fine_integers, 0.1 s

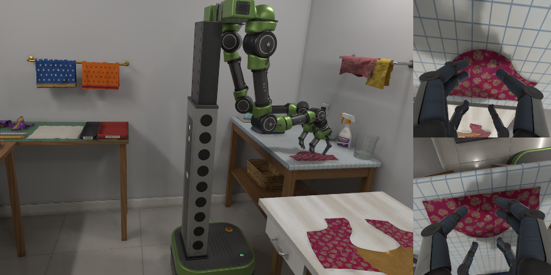R 558 -116 898, -3 7 -100, -100 2 3, 51, tips 0 -35 146, 12 33 147, -12 33 147. L 557 1 898, -3 -7 -100, 100 0 -3, 50, tips 0 34 145, 12 -33 147, -12 -33 147. Base. Camera -485 -1635 1478, 23 93 -30, 97 -22 6
55810,-11607,89843,-21781,22205,1060,5065,0,-3455,14557,1151,3318,14671,-1151,3321,14688,55671,69,89805,21924,22039,-1043,4957,0,3395,14522,1151,-3276,14652,-1152,-3268,14671,0,0,0

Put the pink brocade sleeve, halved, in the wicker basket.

55803,-11526,88932,-21765,22192,1050,5031,0,-3526,14559,1151,3352,14663,-1151,3355,14680,55707,-233,88837,21914,22023,-1037,5002,0,3421,14524,1151,-3235,14655,-1152,-3297,14672,-2,-8,-1
